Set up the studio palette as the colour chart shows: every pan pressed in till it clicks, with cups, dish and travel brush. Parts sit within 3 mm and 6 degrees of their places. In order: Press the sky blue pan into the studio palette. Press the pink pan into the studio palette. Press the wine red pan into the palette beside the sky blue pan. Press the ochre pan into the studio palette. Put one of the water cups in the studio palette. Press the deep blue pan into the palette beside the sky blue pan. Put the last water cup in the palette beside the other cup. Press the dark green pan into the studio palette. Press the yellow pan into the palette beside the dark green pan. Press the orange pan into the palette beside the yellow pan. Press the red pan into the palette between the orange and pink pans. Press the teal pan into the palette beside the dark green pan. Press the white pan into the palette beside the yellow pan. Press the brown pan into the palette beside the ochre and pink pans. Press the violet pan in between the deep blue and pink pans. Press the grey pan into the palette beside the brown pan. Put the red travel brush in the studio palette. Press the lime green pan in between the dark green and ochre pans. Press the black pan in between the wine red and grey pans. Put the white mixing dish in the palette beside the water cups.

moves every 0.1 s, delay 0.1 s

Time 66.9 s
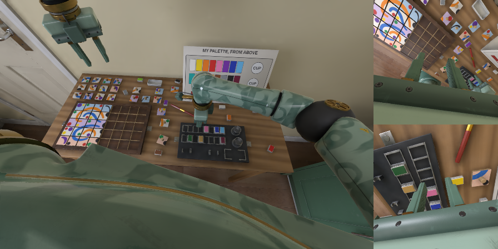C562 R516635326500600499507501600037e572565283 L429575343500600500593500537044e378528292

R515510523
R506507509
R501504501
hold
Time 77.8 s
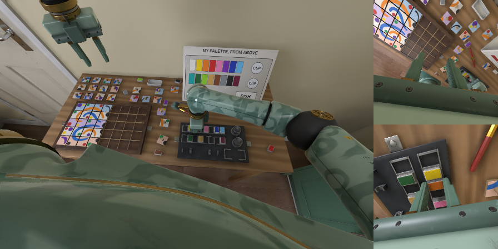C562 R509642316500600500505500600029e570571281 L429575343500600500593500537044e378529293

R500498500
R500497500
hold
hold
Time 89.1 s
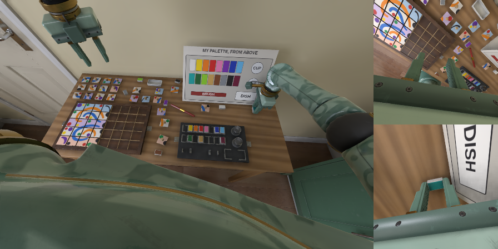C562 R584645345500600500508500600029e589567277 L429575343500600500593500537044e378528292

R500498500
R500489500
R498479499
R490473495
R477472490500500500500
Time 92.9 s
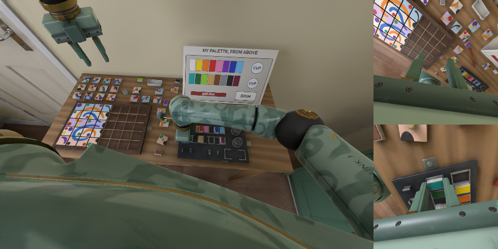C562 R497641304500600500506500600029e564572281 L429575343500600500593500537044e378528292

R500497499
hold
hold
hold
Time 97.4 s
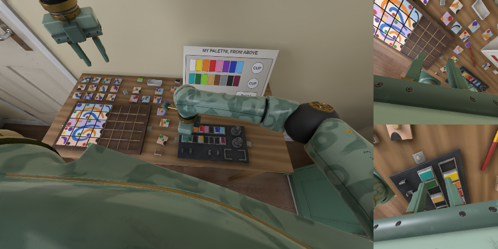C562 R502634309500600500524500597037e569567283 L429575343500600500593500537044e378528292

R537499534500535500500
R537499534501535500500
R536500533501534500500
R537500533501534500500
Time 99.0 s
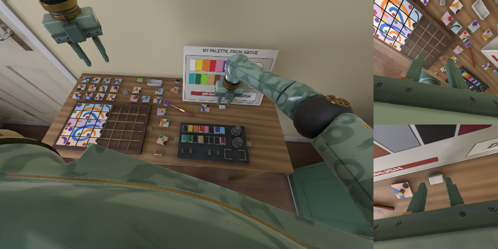C562 R543638348500600500600500494037e571563284 L429575343500600500593500537044e378528292

hold
R501505500
R502511500
R501513500
R500511500
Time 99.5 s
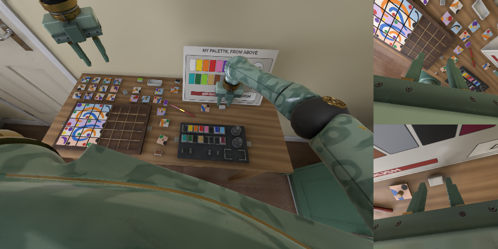C562 R544642349500600500600500494037e568565284 L429575342500600500593500537044e378528292

R499507499
R500504499500500500463
hold
R500500500
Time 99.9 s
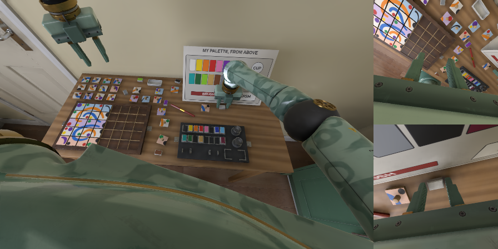C562 R544645349500600500600500494029e566566284 L429575343500600500593500537044e378528292

hold
R500498500
R500490500
R499480499500499500500
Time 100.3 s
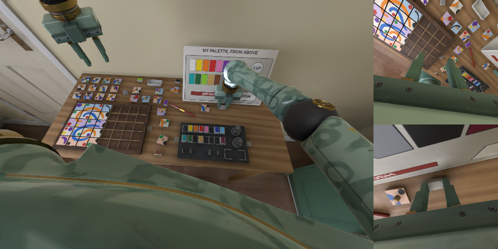C562 R544643349500600500600500494029e567565284 L429575342500600500593500537044e378528292

R493473495500493500500
R485471490500486500500
R475481483499476500500e511491501
R467492477499468500500
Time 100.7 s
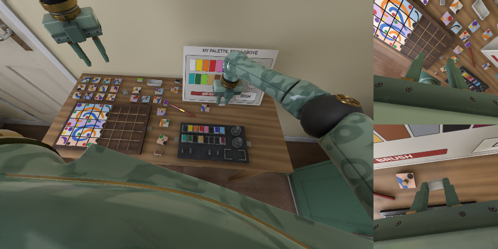C562 R539633346500600501600500509029e574562284 L429575343500600500593500537044e378528292

R462498474499463500500
R460500473499461500500
R460500472499461500500
R460500472499462500500
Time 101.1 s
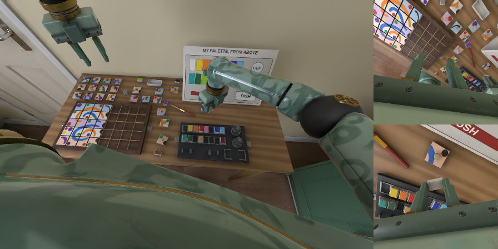C562 R521632333500600500575500566029e573563284 L429575342500600500593500537044e378528292

R460500473500462500500
R460500474500462500500
R462501474499464500500
R466502477499468500500
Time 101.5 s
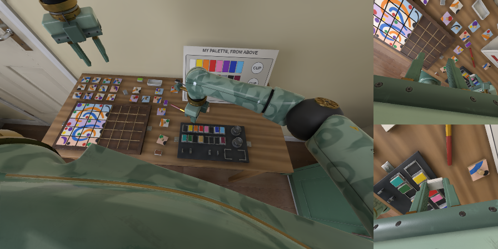C562 R506632323500600500534500594029e567565284 L429575342500600500593500537044e378528292

R477506484500478500500
R487510491500487500500
R495510496
R499508498
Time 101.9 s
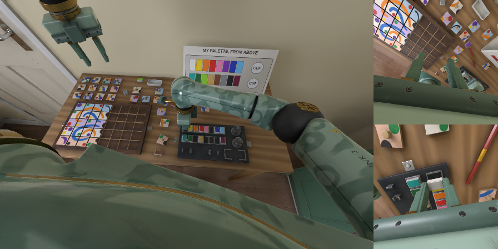C562 R497636316500600500505500600029e560568283 L429575342500600500593500537044e378528292

R500505499
hold
R500499500
hold
R500500500
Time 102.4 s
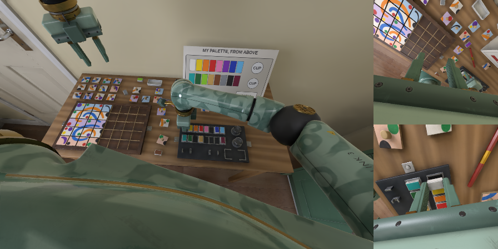C562 R497637316500600500505500600029e560569283 L429575342500600500593500537044e378528292

R500505500
R500510500500499500500
R501512500
R501511500
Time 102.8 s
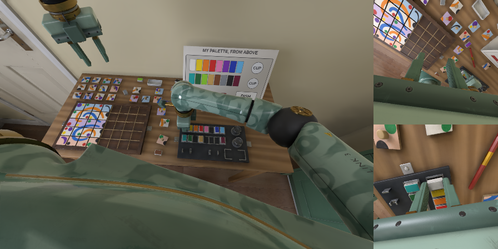C562 R497640317500600500505500600029e559570282 L429575342500600500593500537044e378528292

R500510500
R501509500
R500504500
R500498500
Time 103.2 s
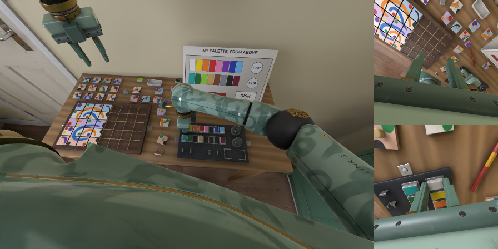C562 R497642317500600500505500600029e559571282 L429575343500600500593500537044e378528292

R500497500
hold
hold
hold
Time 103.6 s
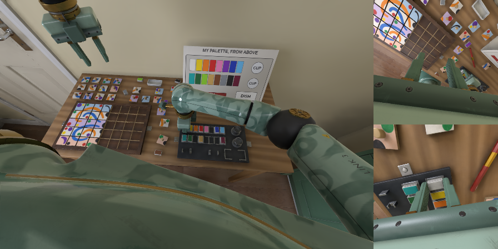C562 R497642317500600500505500600029e559571282 L429574342500600500593500537044e378528292

R500497500500500500510
R500497500500500500508
hold
hold
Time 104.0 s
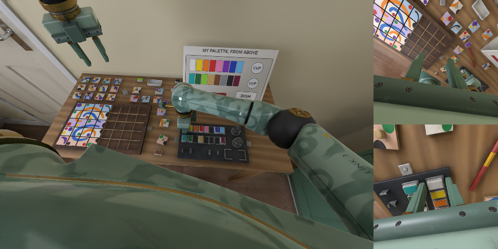C562 R497641317500600500505500600037e559571282 L429575343500600500593500537044e378528292

R500497500 L502500499500500499494
R500485500 L512503498499502496500
R502471499500501500500 L523507496499504492500
R511461497500503500500 L532509494499505489500
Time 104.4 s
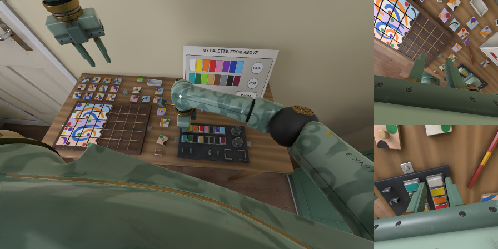C562 R498635317500600500505500600037e561568283 L434576342506600499594495534038e378529293

R523458494500506500507 L537510492498505487500
R541472489500511500500 L541510490497504484500
R555489486499515500500 L545510488496503482500
R562498484499516500500 L548507485495501481500
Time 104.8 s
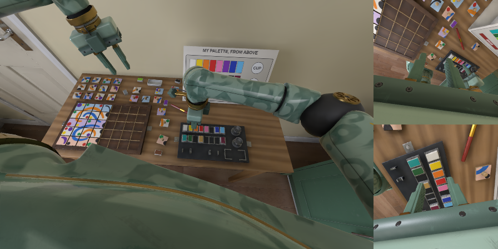C562 R514623313500600501520499598044e580560283 L452581338527596493593476529038e380531296

R565499483499517500500 L550503484493499479500
R566500482499517500500 L552500482491497477500
R566501483499517500500 L553496481490494476500e505507506
R565501483499517499500 L553492482488491476500
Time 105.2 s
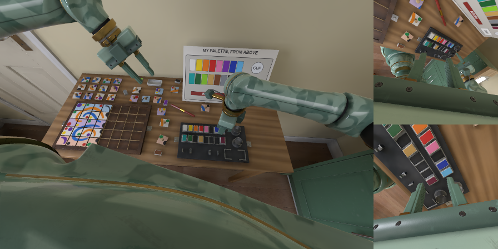C562 R541623306499600501543500590044e605558271 L474581330556581484580453537038e382534299

R565500483499517499500 L551488484485489476500
R566500483499517500500 L548485487483486476500
R566500482499517500500 L545483491481483477500
R565500482499517499500 L541483496479480478500
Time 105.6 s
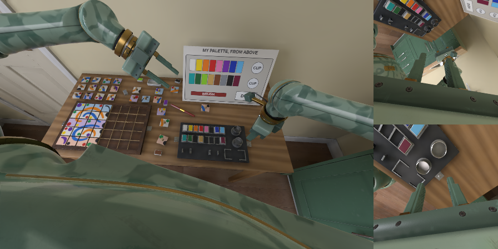C562 R569622300500600500565500576044e623554252 L495576325583553481551443564038e385539302

R564500483500517499500 L535485502477478480500
R564500483500517500500 L529490508475476483500
R565500483500517500500 L524495513473474485500
R564500483500517500500 L518502516472473488500
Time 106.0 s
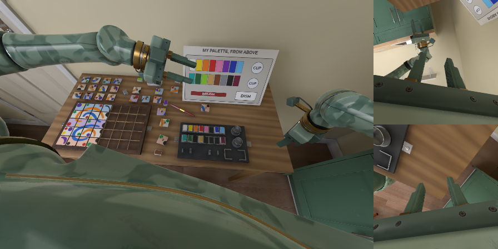C562 R594623294499600500580500560044e631551236 L507571327596529495517460590038e387544303

R562500484499517499500 L511511519471472491500
R552499487499514499500 L505520518470471495500
R539499490500510500500 L499529516469471498500e510494510
R522500494500505499500 L492539512470472502500
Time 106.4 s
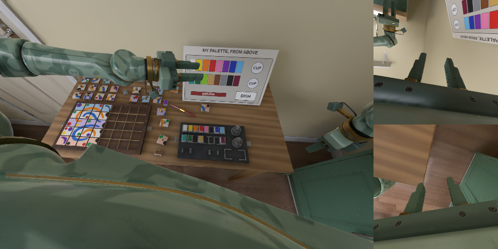C562 R620623288499600500592501539044e635547220 L511579336593523528470508595038e391545308

R508500497500502499500 L487547506470473505500
L483551498471474508500
R500499500 L479555490472476512500
L475555481473478514500
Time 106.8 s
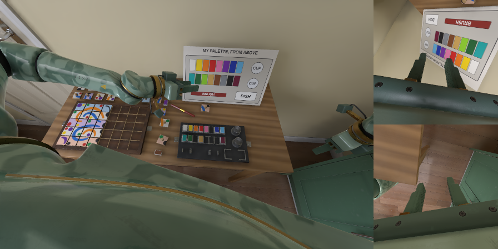C562 R622623287500600500593500538044e635546219 L505601335575549544436539566038e396547311

L473554473474480516500
L470550467475483518500e513504508
L469545462477486518500e512502508
R500500500 L469538459479488519500
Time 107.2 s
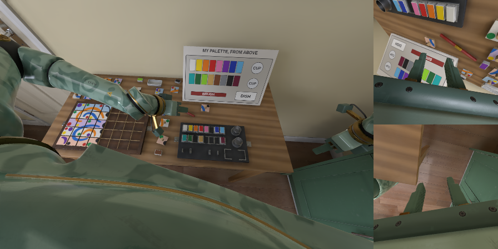C562 R622623287500600500593500538044e635546219 L493622322549579537413539532038e400550313

L469531456481491519500
L469523456482494519500
L470517457484496518500
L472513460486497517500
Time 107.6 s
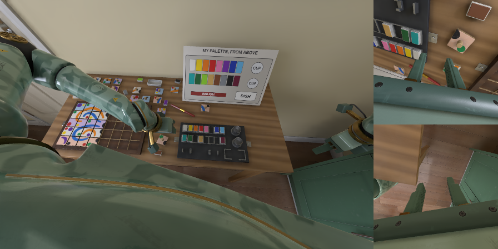C562 R622623287500600500593500538044e635546219 L480633304523596518403520515038e405551316

L474512462487499516500
L477511467489500514500
L479509472491501512500e507509501
L487505483494501508500e502509499
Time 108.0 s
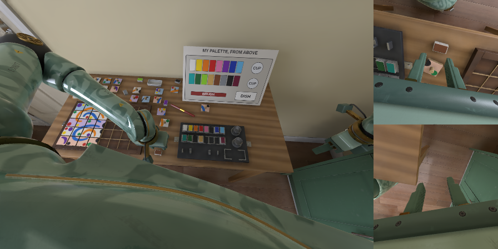C562 R622623287500600500593500538044e635546219 L470638290502600502401502512038e409554317

hold
L500500499
hold
hold
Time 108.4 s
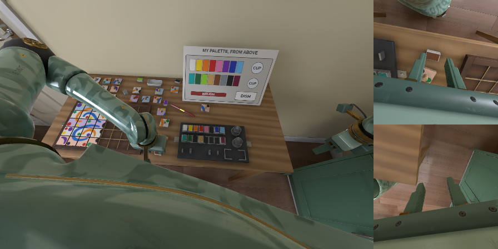C562 R622623287500600500593500538044e635546219 L469638288500600500401500513038e409555317

L501501500500501500500
L503503501
L504504501500501500500
L504505501
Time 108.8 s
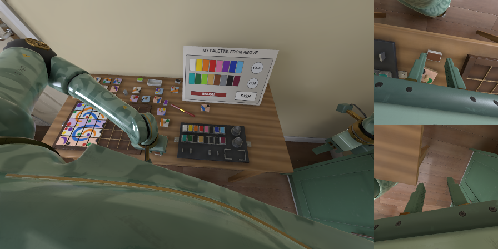C562 R622623287500600500593500538044e635546219 L470640288499600500401499514038e410555318

L502509500500501499500
L500512500
L500509500
L500504500
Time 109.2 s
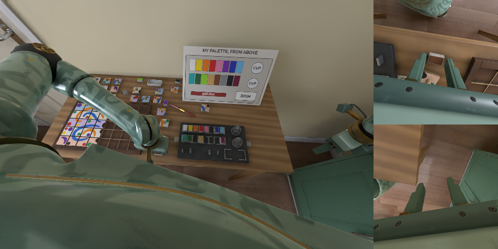C562 R622623287500600500593500538044e635546219 L470644289500600500401500515038e411558317

L500501500
hold
hold
L500500499500500500462
hold
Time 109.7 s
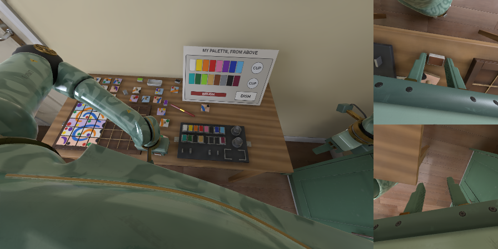C562 R622623287500600500593500538044e635546219 L470644289500600500401500515037e411558317

hold
L500499500
hold
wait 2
L500489500
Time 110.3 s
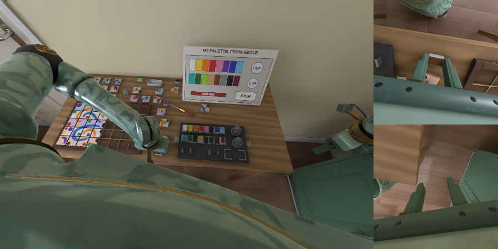C562 R622623287500600500593500538044e635546219 L470644289500600500401500515029e411558317

L501478500500499500500
L507472502500493500500
L516471504500485501500
L528480508500475501500
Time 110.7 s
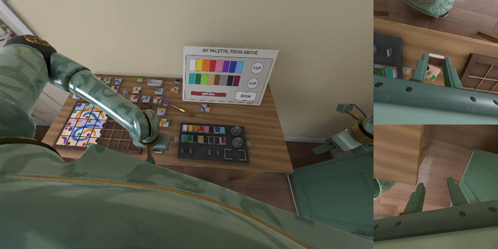C562 R622623287500600500593500538044e635546219 L474633290500600500400500504029e413552320

L538492511500466500500
L543499512500461500500
L544500512500460500500
L543499512500460500500
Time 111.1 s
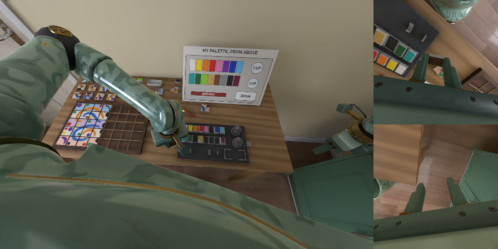C562 R622623287500600500593500538044e635546219 L491631295499600500413499451029e430552325

L543499512501460499500
L544500512501459499500
L543500512501460499500
L541500512500462500500
